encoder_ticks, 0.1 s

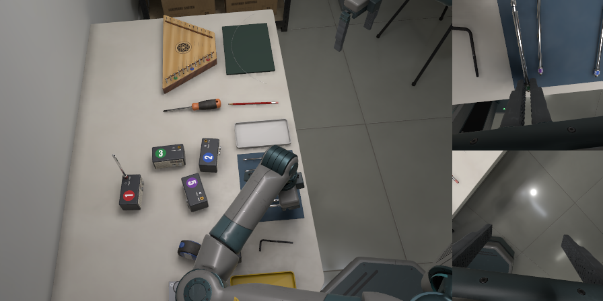R joints 98 38 -83 70 -88 103 -148, 721 -333 213, 0 0 -100, 0 -100 0, 128. L joints 75 43 -78 121 91 -89 -47, 482 149 51, -11 -18 -98, 83 -55 0, 10. Torso joints 629. Camera 228 550 1126, 41 -30 -86, -64 -77 -4
3160,2486,1105,2847,1042,3222,368,128,2906,2543,1165,3426,3079,1037,1512,10,629

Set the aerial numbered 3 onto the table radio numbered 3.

3160,2485,1105,2846,1042,3222,367,128,3001,2469,1131,3385,3028,917,1555,0,629
